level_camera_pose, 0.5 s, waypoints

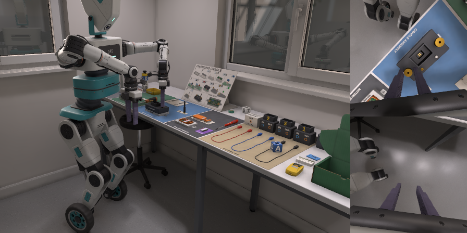R -216 517 1426, 0 100 0, 66 0 -75, 48. L -74 542 1821, 0 100 0, -5 0 100, 31. Base. Camera 614, 1 32 95, 100 -2 0
R446629607500600500566500425048 L482636705500600500495500600031 B500500500

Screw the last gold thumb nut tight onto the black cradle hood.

R446629607501600500566500425048 L482636705500600500410500543031
